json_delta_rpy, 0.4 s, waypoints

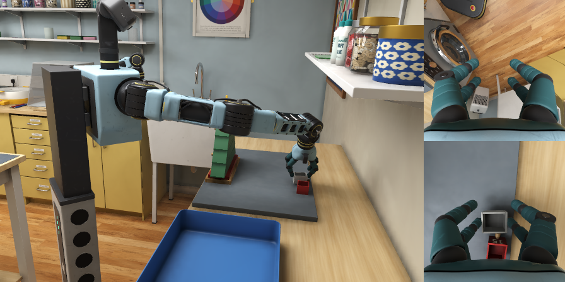R 640 -355 940, 28 32 -91, 75 -66 0, 54, tips 18 -35 131, 19 35 131, -19 30 132, -19 -30 132. L 303 399 1081, -1 0 -100, -30 95 0, 50, tips 19 33 131, 19 -33 131, -19 -33 131, -19 33 131. Base. Camera -294 -1159 1417, 53 80 -30, 84 -54 2

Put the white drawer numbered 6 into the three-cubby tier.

{"right": {"position": {"x": -35.1, "y": 32.9, "z": 46.0}, "rotation": {"roll": 0.2, "pitch": -0.1, "yaw": 8.1}, "thumb": {"thumb_x": 0.0, "thumb_y": -0.2, "thumb_z": 0.0}, "index": {"index_x": 0.0, "index_y": 0.3, "index_z": 0.0}, "middle": {"middle_x": 0.0, "middle_y": -12.5, "middle_z": -2.2}, "ring": {"ring_x": 0.0, "ring_y": 12.5, "ring_z": -2.2}}, "left": {"position": {"x": -0.3, "y": 0.1, "z": 0.1}, "thumb": {"thumb_x": 0.0, "thumb_y": 0.1, "thumb_z": 0.0}, "index": {"index_x": 0.0, "index_y": -0.2, "index_z": 0.0}, "middle": {"middle_x": 0.0, "middle_y": 0.2, "middle_z": 0.0}, "ring": {"ring_x": 0.0, "ring_y": -0.3, "ring_z": 0.0}}, "base": {"forward": 0.0, "left": -0.3, "turn_left": 0.0}}
